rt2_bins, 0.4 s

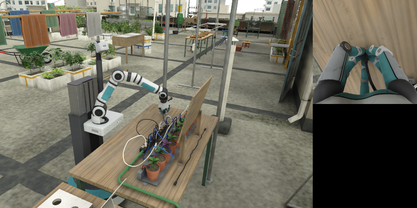R 512 367 44, -8 36 -93, 21 -91 -36, 8, tips 0 -14 142, 12 0 145, 6 10 142, -7 8 142, -11 -3 145. Base. Camera 1235 -1435 983, -37 84 -40, 91 42 3

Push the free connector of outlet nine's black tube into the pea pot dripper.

0 128 128 113 128 128 128 239 127 130 127 127 127 125 128 126 126 129 126 126 130 128 125 128 128 128
